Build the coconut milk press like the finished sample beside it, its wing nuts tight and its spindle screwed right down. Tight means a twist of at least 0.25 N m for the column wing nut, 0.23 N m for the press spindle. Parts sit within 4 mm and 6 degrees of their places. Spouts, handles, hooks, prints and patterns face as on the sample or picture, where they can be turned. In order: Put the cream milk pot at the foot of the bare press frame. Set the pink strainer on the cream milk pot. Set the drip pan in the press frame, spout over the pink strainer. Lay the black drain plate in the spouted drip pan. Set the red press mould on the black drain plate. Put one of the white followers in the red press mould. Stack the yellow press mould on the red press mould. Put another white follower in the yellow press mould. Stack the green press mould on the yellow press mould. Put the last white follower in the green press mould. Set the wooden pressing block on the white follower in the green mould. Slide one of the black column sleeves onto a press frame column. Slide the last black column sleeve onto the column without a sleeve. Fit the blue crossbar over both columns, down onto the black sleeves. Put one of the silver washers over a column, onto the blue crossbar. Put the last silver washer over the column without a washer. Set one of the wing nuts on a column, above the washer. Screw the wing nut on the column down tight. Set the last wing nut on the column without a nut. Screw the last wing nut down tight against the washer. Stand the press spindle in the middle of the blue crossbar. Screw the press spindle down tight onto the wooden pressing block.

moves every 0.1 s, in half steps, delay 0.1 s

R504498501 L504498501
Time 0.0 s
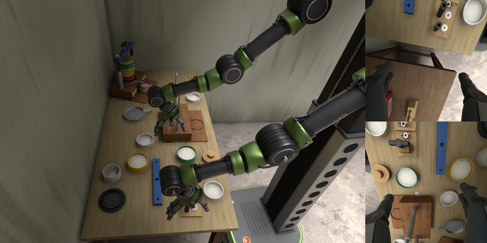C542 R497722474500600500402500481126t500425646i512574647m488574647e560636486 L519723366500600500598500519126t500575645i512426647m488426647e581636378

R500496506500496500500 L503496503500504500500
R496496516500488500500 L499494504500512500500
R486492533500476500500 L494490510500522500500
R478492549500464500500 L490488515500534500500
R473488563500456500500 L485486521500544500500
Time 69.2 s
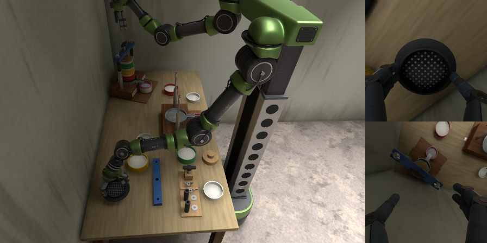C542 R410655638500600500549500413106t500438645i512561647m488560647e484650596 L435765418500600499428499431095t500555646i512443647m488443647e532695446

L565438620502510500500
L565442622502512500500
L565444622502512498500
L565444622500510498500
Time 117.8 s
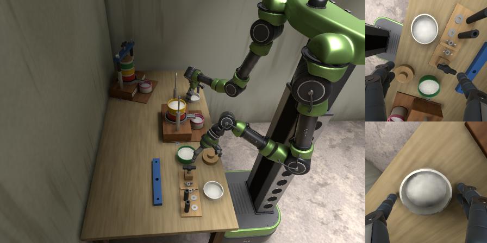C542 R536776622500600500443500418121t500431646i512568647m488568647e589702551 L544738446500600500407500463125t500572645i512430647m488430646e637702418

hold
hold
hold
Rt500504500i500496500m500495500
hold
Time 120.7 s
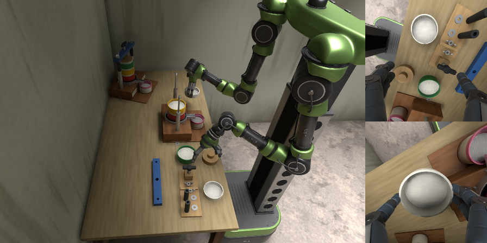C542 R530743595500600501475501403095t500443645i512555647m488555647e601705540 L544738446500600500407500463125t500572645i512430647m488430646e637703418

R490408388498458500500
R489414384498458500500
R485422381498458500500
R476432376498458500500
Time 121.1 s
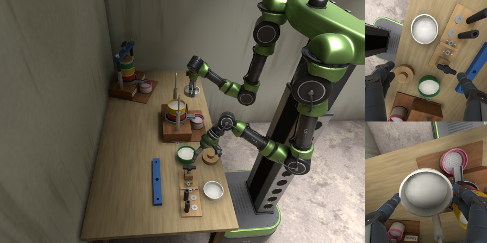C542 R528729577500600501498501400095t500443645i512555647m488555647e605705537 L544738446500600500407500463125t500572645i512430647m488430646e637703418

R460444379498456498500
R437458387500456498500
R413472398498456500500
R393484412498458500500
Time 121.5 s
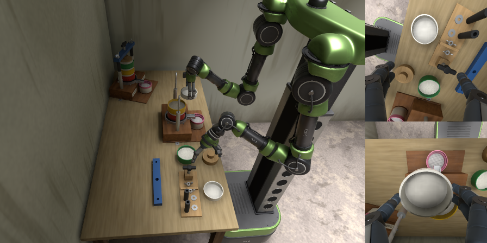C542 R521720558500600501521501402095t500443645i512555647m488555647e602705537 L544738446500600500407500463125t500572645i512430647m488430646e637703418

R393490428498462500500
R409494445498470500500
R439496464498480500500
R468498481
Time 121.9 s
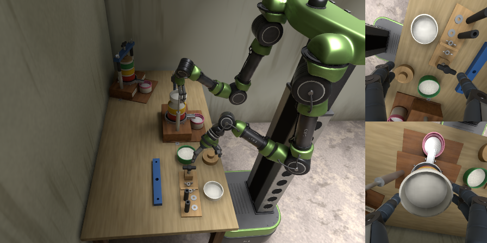C542 R505719547501600500541500409095t500443645i512555647m488555647e589703536 L544738446500600500407500463125t500572645i512430647m488430646e637703418

R488498492500496502500
hold
hold
hold
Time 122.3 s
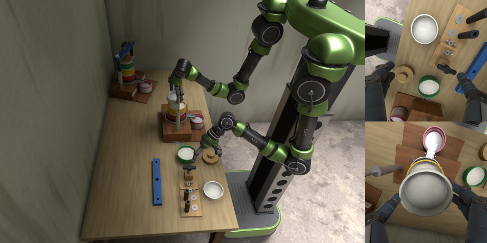C542 R502719545500600500543500410095t500443645i512555647m488555647e586703535 L544738446500600500407500463125t500572645i512430647m488430646e637702418

hold
hold
R502498502
hold
R502500502
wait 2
R509510503
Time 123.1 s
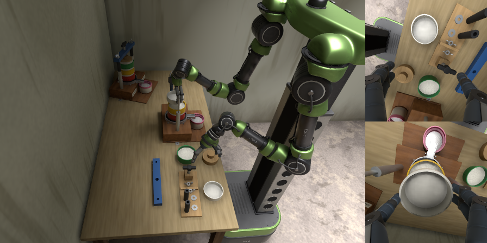C542 R502719545500600500543500410095t500443645i512555647m488555647e586703535 L544738446500600500407500463125t500572645i512430647m488430646e637702418

R516522507498500500500
R520540509
R518548509
R513544504
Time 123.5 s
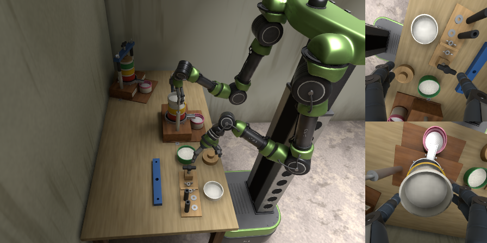C542 R504723546500600500543500410095t500443645i512555647m488555647e589703536 L544738446500600500407500463125t500572645i512430647m488430646e637702418

R507534503
R504524499
R502520500
R502518500
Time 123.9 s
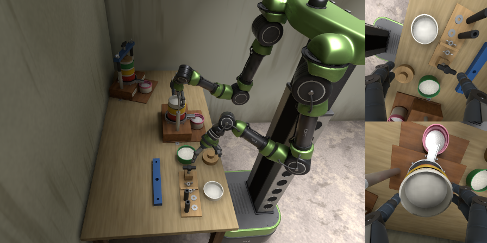C542 R505729547500600499543499410095t500443645i512555647m488555647e593704536 L544738446500600500407500463125t500572645i512430647m488430646e637702418

R502520500
R502520502
R502518502
R502512500
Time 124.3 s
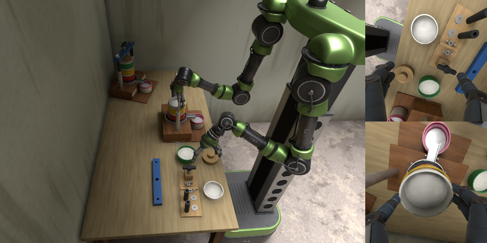C542 R505733547500600499543499410095t500443645i512555647m488555647e594704536 L544738446500600500407500463125t500572645i512430647m488430646e637702418

hold
hold
hold
R502502500500498500500t500515501i500489501m500489501 L493510516500506500500t500503500i500497500m500497500
Rt500505501i500496501m500496501 L480522534500514500500
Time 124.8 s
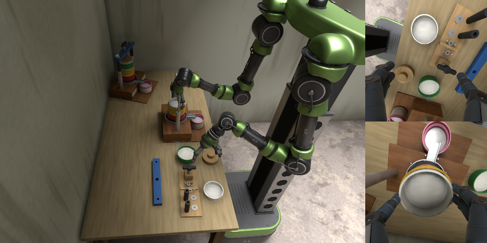C542 R505733547500600499543499410095t500443645i512555646m488555646e594704536 L544738446500600500407500464125t500572645i512430647m488429646e637702418

R502500500t500499500i500501500m500501500 L463540564500526500500
R502496500t500498500i500502500m500502500 L449554586500534500500
R502482500t500497500i500503500m500503500 L439564602500542500500
R506464501t500496500i500504500m500504500 L436570609500544502500
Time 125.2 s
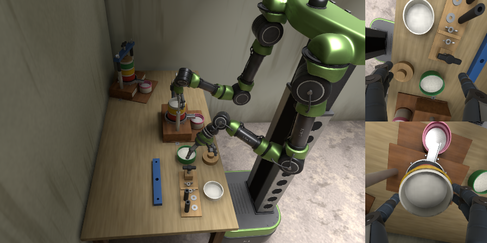C542 R505733547500600499544499410100t500440645i512557647m488557647e594704536 L538744456500600500403500477126t500575645i512427647m488427646e631704420

R526450508t500492500i500509500m500508500 L435572611502546502500
R553450513t500495500i500507500 L438570609502544502500
R582468518 L446558593502538502500
R601492520 L460544570502530502500
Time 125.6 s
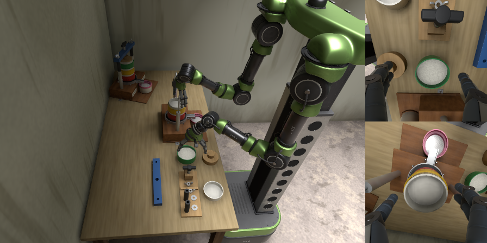C542 R509727548500600499544499410114t500433645i512565647m488564647e595704536 L527756473500600499400500501126t500575645i512427647m488427646e619705426

R617516518502500500500 L475526543
R626534510502498500500
R630548501
R631556493
